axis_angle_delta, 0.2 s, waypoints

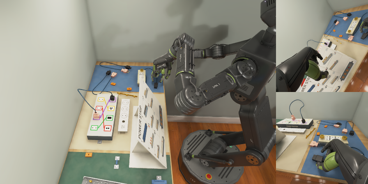R 534 166 848, -34 51 -79, 83 56 1, 23, tips 15 20 125, 15 74 125, 6 44 74, -10 40 66, -21 39 59. L 348 378 1123, -16 18 -97, -94 -34 9, 29, tips 15 -16 124, 15 -78 125, 6 -44 74, -9 -41 66, -21 -39 59. Base. Camera -123 1023 1768, 51 -51 -70, -71 -71 1

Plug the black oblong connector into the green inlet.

right position: 0.0 -0.1 -1.1; gripper: 2.3; thumb: 0.0 0.0 0.0; index: 0.0 -0.1 0.0; middle: -0.1 0.0 -0.1; ring: 0.0 0.0 0.0; little: 0.0 0.1 -0.1
left position: 0.0 0.0 0.0; gripper: 2.9; thumb: 0.0 0.0 0.0; index: 0.0 0.1 0.0; middle: 0.0 0.0 0.0; ring: 0.0 0.0 0.1; little: 0.0 0.0 0.0
base: 0.0 0.0 0.0
